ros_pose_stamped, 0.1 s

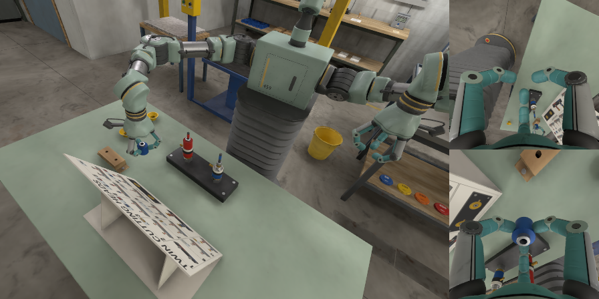R 575 -302 109, 0 -1 -100, -98 -19 0, 30, tips 0 -23 132, 20 11 131, -19 11 132. L 342 350 315, 0 -1 -100, 76 65 0, 29, tips 0 22 133, 19 -11 132, -20 -11 132. Base. Camera 928 153 685, -66 -26 -71, -49 86 13
right_pose: {position: {x: 0.5751, y: -0.3022, z: 0.1087}, orientation: {x: 0.770, y: -0.638, z: 0.003, w: 0.001}}
right_gripper: {position: 0.0296}
right_thumb: {thumb_x: 0.0000, thumb_y: -0.0232, thumb_z: 0.1316}
right_index: {index_x: 0.0200, index_y: 0.0112, index_z: 0.1313}
right_middle: {middle_x: -0.0194, middle_y: 0.0108, middle_z: 0.1318}
left_pose: {position: {x: 0.3420, y: 0.3504, z: 0.3150}, orientation: {x: 0.418, y: 0.908, z: -0.003, w: 0.002}}
left_gripper: {position: 0.0289}
left_thumb: {thumb_x: 0.0000, thumb_y: 0.0223, thumb_z: 0.1327}
left_index: {index_x: 0.0194, index_y: -0.0111, index_z: 0.1323}
left_middle: {middle_x: -0.0197, middle_y: -0.0113, middle_z: 0.1321}
base: {forward: 0.0000, left: 0.0000, turn_left: 0.000}

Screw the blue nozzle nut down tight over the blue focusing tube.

right_pose: {position: {x: 0.5761, y: -0.3021, z: 0.1079}, orientation: {x: 0.770, y: -0.638, z: 0.002, w: 0.002}}
right_gripper: {position: 0.0148}
right_thumb: {thumb_x: 0.0000, thumb_y: -0.0093, thumb_z: 0.1229}
right_index: {index_x: 0.0002, index_y: 0.0004, index_z: 0.1164}
right_middle: {middle_x: 0.0004, middle_y: -0.0010, middle_z: 0.1175}
left_pose: {position: {x: 0.3437, y: 0.3509, z: 0.3144}, orientation: {x: 0.419, y: 0.908, z: -0.004, w: 0.001}}
left_gripper: {position: 0.0287}
left_thumb: {thumb_x: 0.0000, thumb_y: 0.0222, thumb_z: 0.1327}
left_index: {index_x: 0.0195, index_y: -0.0112, index_z: 0.1323}
left_middle: {middle_x: -0.0199, middle_y: -0.0108, middle_z: 0.1322}
base: {forward: -0.0079, left: 0.0271, turn_left: -0.089}
